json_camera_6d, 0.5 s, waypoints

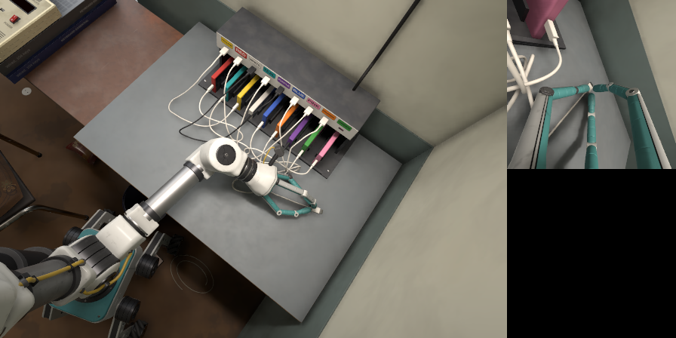R 153 99 842, 79 45 42, -3 71 -70, 9, tips 0 -11 198, 9 5 198, -10 6 198. Base. Camera 841, 8 -31 -95
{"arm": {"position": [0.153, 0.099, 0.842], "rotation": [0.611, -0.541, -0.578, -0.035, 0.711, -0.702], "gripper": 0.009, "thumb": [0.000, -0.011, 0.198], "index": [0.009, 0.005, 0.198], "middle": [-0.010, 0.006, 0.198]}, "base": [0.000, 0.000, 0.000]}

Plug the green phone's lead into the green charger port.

{"arm": {"position": [0.152, 0.101, 0.852], "rotation": [0.493, -0.607, -0.623, -0.080, 0.682, -0.727], "gripper": 0.011, "thumb": [0.000, -0.012, 0.199], "index": [0.010, 0.006, 0.199], "middle": [-0.011, 0.006, 0.199]}, "base": [0.000, 0.000, 0.000]}
